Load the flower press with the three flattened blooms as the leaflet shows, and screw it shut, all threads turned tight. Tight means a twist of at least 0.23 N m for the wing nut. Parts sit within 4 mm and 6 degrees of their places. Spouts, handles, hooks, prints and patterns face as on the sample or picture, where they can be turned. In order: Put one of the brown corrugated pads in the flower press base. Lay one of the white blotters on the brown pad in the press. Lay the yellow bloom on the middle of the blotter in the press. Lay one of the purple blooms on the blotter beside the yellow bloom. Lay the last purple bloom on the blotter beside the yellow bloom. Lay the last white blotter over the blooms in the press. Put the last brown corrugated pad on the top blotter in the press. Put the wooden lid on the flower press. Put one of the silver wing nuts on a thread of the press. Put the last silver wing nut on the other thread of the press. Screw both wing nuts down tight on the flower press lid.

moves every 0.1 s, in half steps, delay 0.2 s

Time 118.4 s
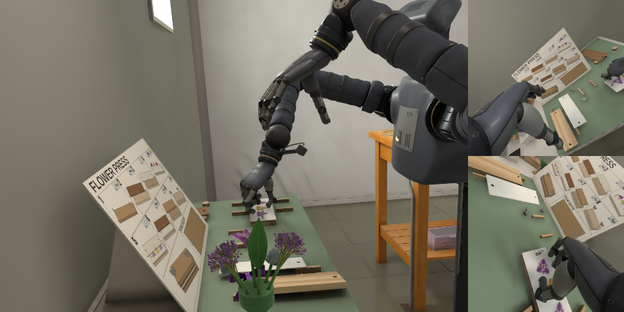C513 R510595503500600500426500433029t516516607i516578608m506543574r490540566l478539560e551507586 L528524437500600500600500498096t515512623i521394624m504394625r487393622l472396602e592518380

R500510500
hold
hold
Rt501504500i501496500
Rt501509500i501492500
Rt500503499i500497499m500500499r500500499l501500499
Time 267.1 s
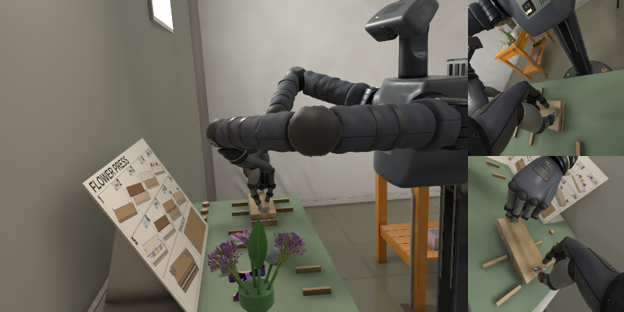C513 R510583533501600500420500440008t513530624i516563625m506543566r490542560l478539554e556509619 L511583494500600500421500439004t516467624i516439625m506457572r490460564l479461558e534527420

R498500501498438501500m500499503r500498503l501500502e498550518 L500498500500438500500
R500500500498436501500m500499504r500500502l501500502e491582518 L501500502500438500500
R501502502500428500500m500500502r500500502e484594508 L498500501501430502500
R501500502500420500500m500501502r500500502l500500502 L500500500501422502500e535460462
R502500499500422500500e470548477 L502498499502424499500
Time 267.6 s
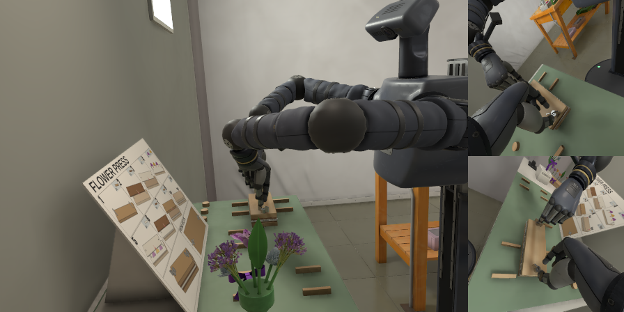C513 R510583533500600500468500405007t515531625i515563625m506543573r490540565l479539557e557517623 L511583494500600499470499405007t515469625i515437626m507457574r490460566l479461560e541523408

R501498497500430500500l500500502 L502498499502432499500
R500502500500436500500 L500500500500436500500e520424508
R498500501498440501500 L501500502500440500500
R501500502500446500500 L501498502500446500500
R500500500500450500500 L501500502500448500500e504468517
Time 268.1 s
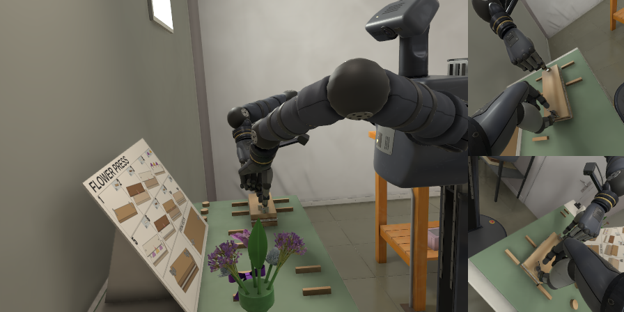C513 R510583533500600500534500406007t515531625i515563625m506544574r490540566l478539560e549530616 L511583494500600499535499406007t515469625i515437626m507457574r490460566l479461560e548508403

R499500498500448500500 L500500500500448500500e495514496
R499502498501438502500 L499500498500436500500e483550490
R499500498501426502500e467490440 L497498499501422502500
R500500500500416500500e465484430 L498498501501414502500e468516536
R501500502500408500500 L499498503500408500500
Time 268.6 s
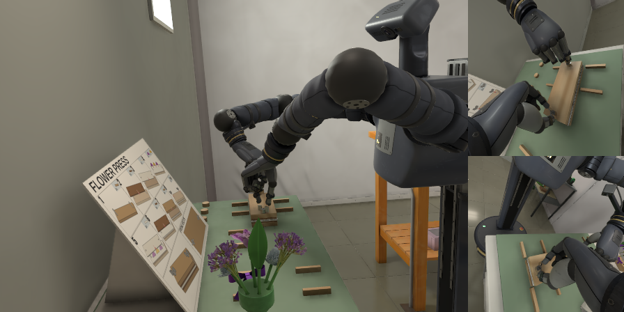C513 R510583533500600500578500438007t515531625i515563625m506544574r490540566l478539560e541533605 L512583494501600499579499439007t515469625i515437626m507457574r490460566l479461560e548504405

R501500502501406502500e473480427 L499500503500404500500e459490578
R499500498501406502500e480448427 L498500501498404501500
R500498500502430499500 L500500500498430501500
R500498500502470499500 L503500501498468501500
R502502499500494500500 L503500501499492498500
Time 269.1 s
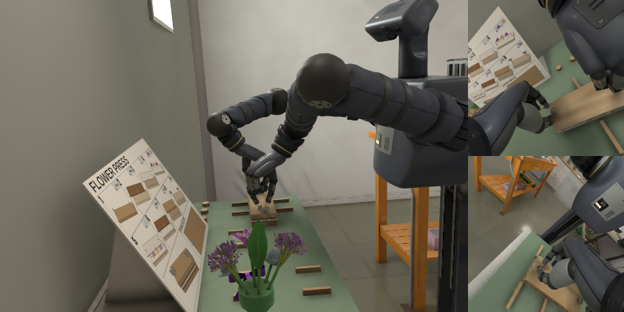C513 R510583533500600500598500518007t515531625i515563625m506544574r490540566l478539560e533526586 L511583494499600500598500518007t515469625i515437626m507457574r490460566l479461560e539505421

Re501496502
R500500500
hold
hold
R500504500 L500502500500504500500
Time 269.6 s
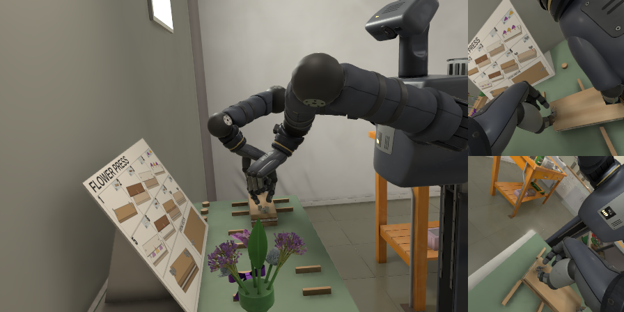C513 R510583533500600500597500525007t515531625i515563625m506544574r490540566l478539560e533524584 L512583494500600500597500526007t515469625i515437626m507457574r490460566l479461560e537504426

R503516498500510500500 L501504497500520500500
R505528497501520502500 L502506496500536500500
R503526498 L502516499500526500500
R502518499498506501500t500505500i500497500 L500524500500510500500
R500510500498510501500i500496500 L500524500
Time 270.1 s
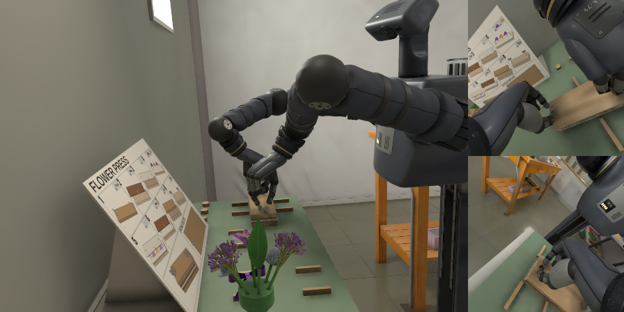C513 R510587533500600501599500516007t515531625i515563625m506544574r490540566l478539560e533526585 L512584494500600500600500509007t515469625i515437626m507457574r490460566l479461560e538505421

R499504503500518500500t500505500i500496500e502496506 L500518500t500494500i501505500
R500502500500530500500t501502500i500499500 L500510500500506500500i501506500e501504494
R500504500500544500500t503506498i501495498m500500499r500500499l500500499 L500504500500518500500t500494500i501506500e506498484
R500504500499548498500t503511496i501491497m500500497r500500497l501500497 L500504500500542500500t500497499i500504499
R500502500499546498500t503513496i501489496 L500504500500562500500t500493497i501508497m500500499r500500499l500500499e526504446
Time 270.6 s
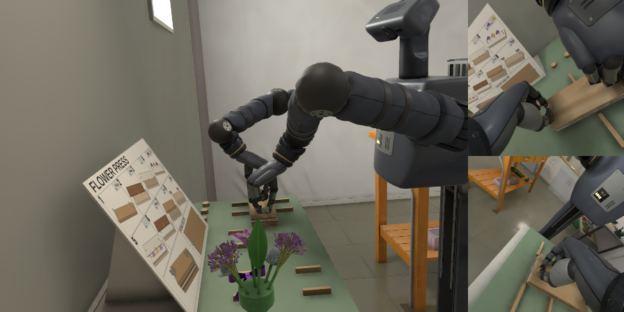C513 R510588532499600500600501498004t513533625i516561626m506544575r490540566l478539560e533526587 L512588494500600500600500503003t515466625i516439626m507457574r490460566l479461560e538509420

R499502498500546500500m500500497r500500497l501501497 L500504500502560499500t500488496i502512496m500500497r500500497l501500497
R498502497498544501500i501490497m500500497r500500497l501501497 L501504502502552499500t499485495i503515495
R497502495498528501500m500500497 L502502503500550500500t497486496m500500497r500500497e520496472
R497502495498512501500m500500497r500500497l500500498 L503502505502546499500m500500497r500500497l501499497
Ri500490497m500500497r500500497l500500498 L504502507502530499500m500500497
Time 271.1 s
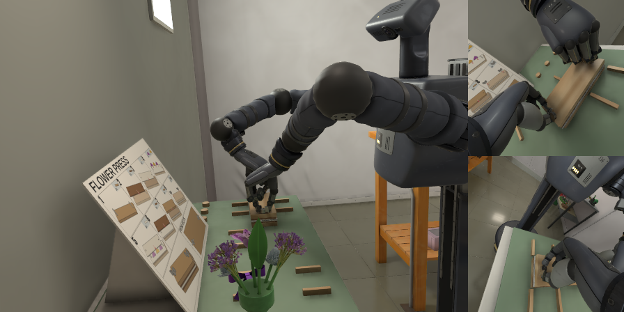C513 R511588533500600501591500458002t507534624i517559625m507544570r490540562l479540555e537527597 L511588493499600499590501457002t523465624i515439626m507457572r490460563l479461557e544509409

L506502508m500500497r500500497
Rt509513497m500500497r500501497l500501498 L506502508501508497500m500500497r500500497l500500498
hold
Rm500500497l500501498 Li502513496m500500497r500499497l500500498
R495502496498496501500i500490497r500501499 L506502508500500500500t493493498i501510497r500499499
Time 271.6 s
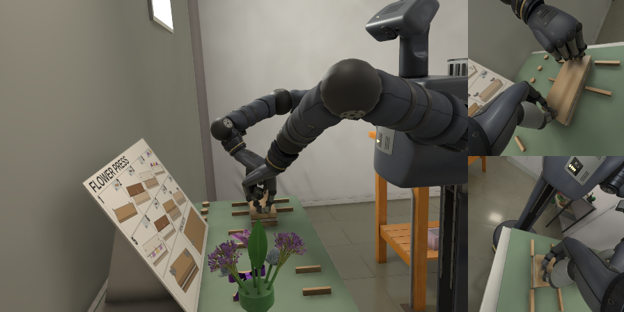C513 R511588533500600501590500457002t507534624i517559625m507544566r490540558l479540552e537527597 L511588493500600500583500444000t527462624i516441626m507456567r490460559l479460554e546508406

R495502496498468501500t509508498i500495498m500500501r500500501l500500501 L507502510500470500500t497497499i500503499m499500500r500500501l500500501
R497502495497436502500t509498500i499503499m500500505r500499504l501499505e481498450 L506504508500438500500t500501500i500499500m500500502e470504544
R497502495498422501500t507491501i498509500m500498507r500499508 L504502507500424500500t502501500i500498500e463498563
R499502498500422500500t504490500i498510500m500500508r500500507l501498504 L503502505500424500500t503502500i500497500e464498568
R500496500500444500500t502489501i498510501l500498503 L501498504500444500500t501503500i499496500
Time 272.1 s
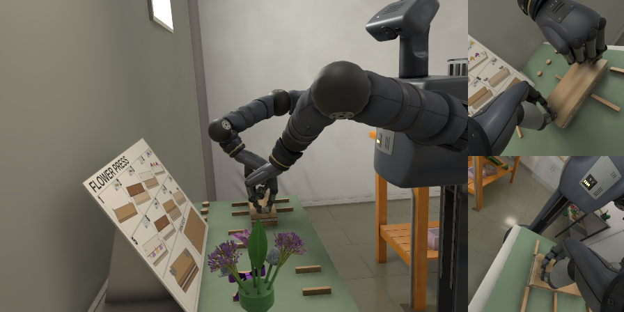C513 R510588533500600500599500488004t513533624i517561625m507544567r490540560l479540554e535528592 L511588493500600500596500472002t525465625i516440626m507456567r491460559l479460554e543509410

R500490500500468500500t500491500i498507500r500500502l500499503 L501492502498468501500t495510500i499490500m500500502r500500502l500500502
R499480498t500497500i499503500l500500502 L500480500498486501500t492509500m500501504l501501503
R499472498501496502500t499501500i500499500 L500472500t491507500i500495500l501502503
R500468500l500500501 L500468500t493504500m499501504r500500502l500501503
R502470499500500500500e503472498 L502470499m499500502
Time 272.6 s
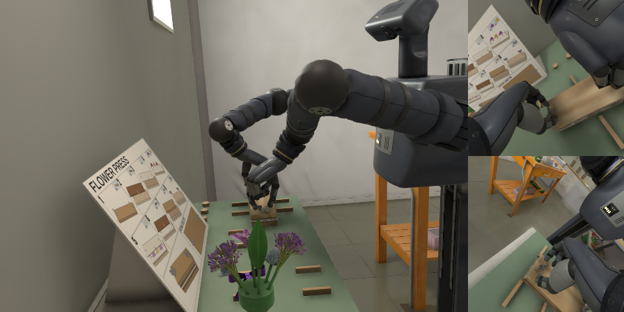C513 R510586533500600500597500523021t516522624i514572625m507544574r490540566l479539559e532526584 L512585494499600500600501508015t521473624i515430626m507457570r491460561l479461556e538507421

R501482502t500501500e503474498 L500482500m499500502r499500502
R500494500i500499500 Lt499500500m500499502r499500502l500499501
Lt499500500l500499501
Lr500500502
Lr500500502l500500501
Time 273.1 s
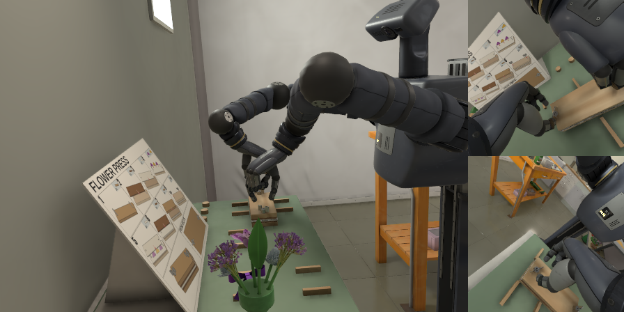C513 R510581532500600500597500524018t515524624i515570625m507544574r490540566l479539560e533521584 L512581494499600500600501508017t516476624i515430626m506457573r490460564l479461558e540505420

hold
hold
R501494502t500492500i500508500 L500494500t500508500i500493500
R499488503500502500500t500483500i500517500 L501486497t500516500i500484500
R498480508500510500500t500476500i500524500 L500478493500504500500t500524500i500477500
R498474516500518500500t500474499i500525499 L497474485500508500500t500527500i500474499e519484475
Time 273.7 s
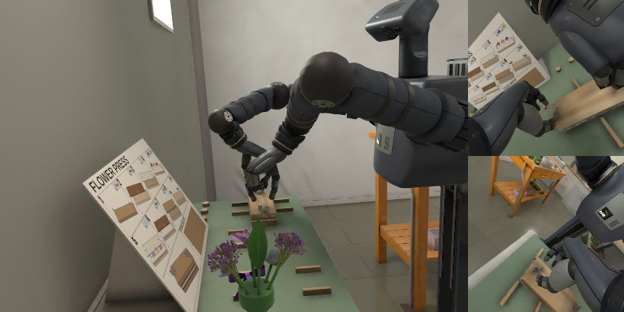C513 R510580533500600500597500523023t515521624i515573626m507544574r490540566l479539560e533521584 L512580494500600500600500508022t515479625i515427626m506456574r490460566l478461560e540504420

R498476526500530500500t500478498i500520498 L495476474500512500500t500523498i500479497
R497480536500540500500 L497480466500516500500
R495482542500548500500 L495482460500518500500
R494484545500550500500e525494558 L493486457500518500500
R494488545500552500500e529488558 L492486455500518500500
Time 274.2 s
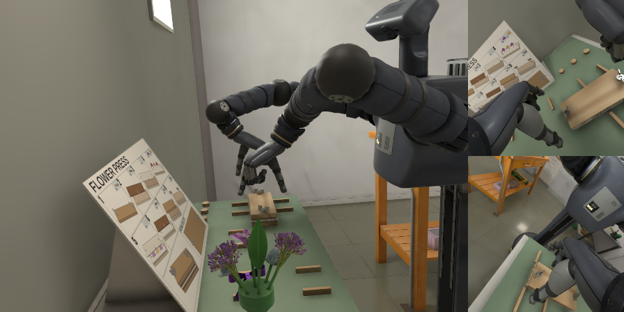C513 R509574539500600500600500497071t515488623i515605624m507544574r490540566l479539560e536519591 L511574487500600500600500497069t515511623i515398625m506456574r490460566l478461560e545502411

R494488545500552500500 L493486457502520499500
R494486545500552500500 L493488457502520499500
R492486546500552500500 L493488457500520500500
R492488546500552500500e540498555 L493486457500520500500
R494488545498550501500e543494553 L493486457500518500500
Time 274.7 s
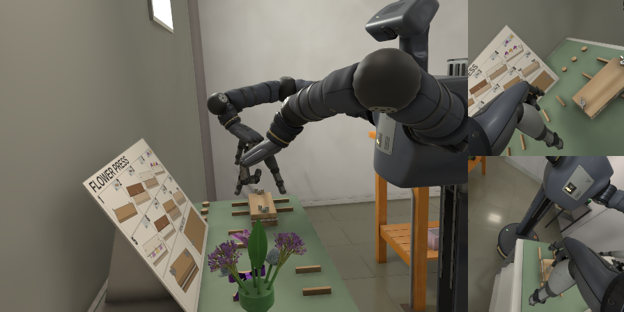C513 R508570552500600500586500449072t515488623i515605624m507544574r490540566l479539560e544517607 L508570475500600500598500479070t515512623i515399625m506456574r490460566l478461560e557506395

R495488539498544501500e540494545 L493488461500516500500
R496490534500538500500 L495490467500514500500
R497494524500528500500 L496494476500510500500
R497496514500516500500 L497496488500506500500e512498492
L498498494
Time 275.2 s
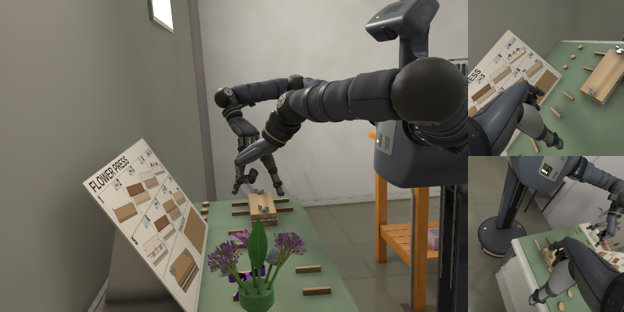C513 R506567563500600500558500418072t515487623i515605624m507544574r490540566l479539560e554516620 L506567465500600500593500464070t515512623i515399625m506456574r490460566l478461560e567510385

R501500502500502500500
hold
R500500500
hold
hold
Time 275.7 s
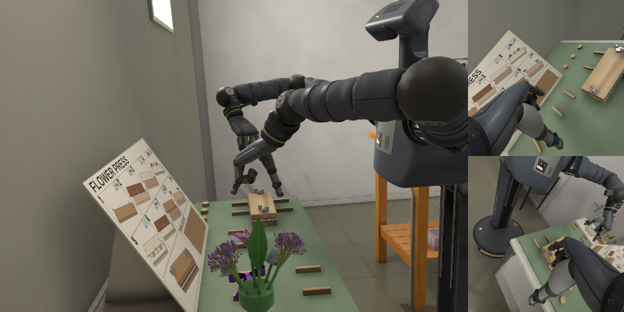C513 R506567564500600500553500415072t515487623i515605624m507544574r490540566l479539560e557516623 L506567464500600500593500462070t515512623i515399625m506456574r490460566l478461560e569510384

hold
hold
hold
hold
hold
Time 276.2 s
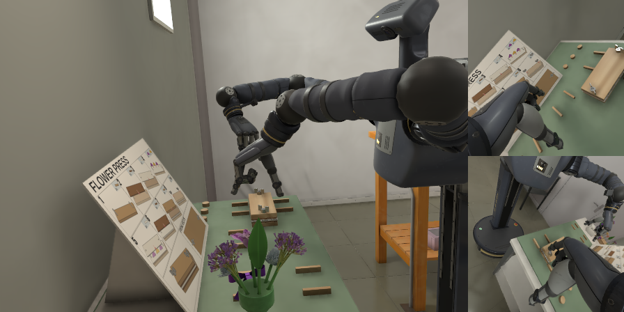C513 R506567564500600500553500415072t515487623i515605624m507544574r490540566l479539560e556516623 L506567464500600500593500462070t515512623i515399625m506456574r490460566l478461560e569510384

hold
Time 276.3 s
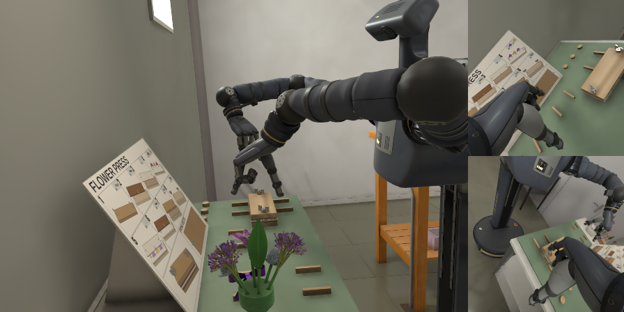C513 R506567564500600500553500415072t515487623i515605624m507544574r490540566l479539560e556516623 L506567464500600500593500462070t515512623i515399625m506456574r490460566l478461560e569510384

hold
hold
hold
hold
hold
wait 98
done
